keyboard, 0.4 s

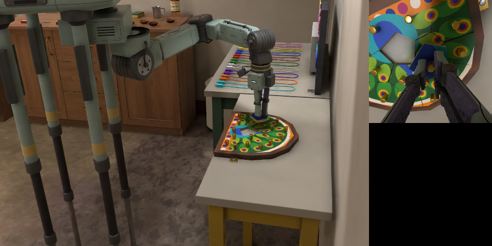R 226 632 1358, 1 100 1, 62 -1 79, 9. Base. Camera 707, -2 44 90, 100 5 0

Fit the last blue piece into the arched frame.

> a36 f13 s34 e14 x9
